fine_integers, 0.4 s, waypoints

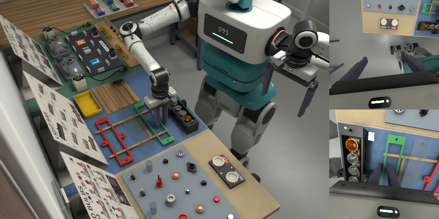R 415 -76 846, 0 0 -100, 98 -22 0, 22. L 241 339 1143, 0 0 -100, 0 -100 0, 128. Base. Camera 1039 650 1908, -46 -52 -72, -73 68 -2
41549,-7650,84569,24502,19634,-30,2207,24102,33908,114256,31412,0,20,12800,0,0,0

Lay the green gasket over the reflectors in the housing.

41540,-7672,84602,24418,19707,75,7,24040,33843,114213,31410,1,20,12800,-18,4,-3
